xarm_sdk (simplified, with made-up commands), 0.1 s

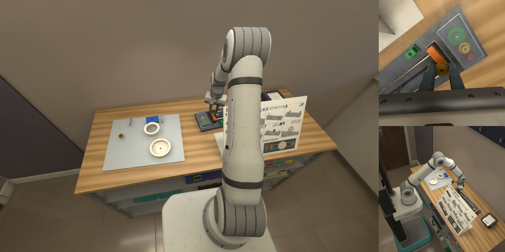R 614 -99 92, 1 0 -100, 44 90 0, 24. Base. Head -9 52. Camera -1 139 763, 61 -9 -78, -15 -99 0
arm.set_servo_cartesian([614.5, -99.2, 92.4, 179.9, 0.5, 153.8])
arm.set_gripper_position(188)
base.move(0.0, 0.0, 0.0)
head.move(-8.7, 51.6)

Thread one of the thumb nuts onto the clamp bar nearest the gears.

arm.set_servo_cartesian([614.5, -99.1, 86.9, 180.0, 0.4, 153.6])
arm.set_gripper_position(103)
base.move(0.2, 0.0, 0.0)
head.move(-8.8, 51.5)
